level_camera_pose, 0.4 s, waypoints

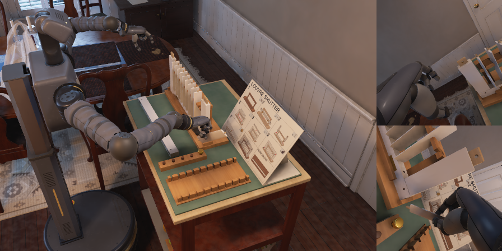R 70 1038 1221, 47 88 -5, 55 -25 80, 0, tips 15 38 124, 16 55 125, 6 45 63, -11 43 56, -22 42 51. L -237 866 1767, 31 94 15, -84 35 -41, 43, tips 15 -7 124, 15 -86 125, 6 -43 74, -10 -40 66, -22 -39 59. Base. Camera 1191, -1 63 78, 100 1 0
R517760555547588495555475580000t500500500i500500500m500500500r500500500l500500500 L441716692531594515416535459043t500500500i500500500m500500500r500500500l500500500 B500500500

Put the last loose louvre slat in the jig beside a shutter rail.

R506755570576565502525468591000t503512496i502487495
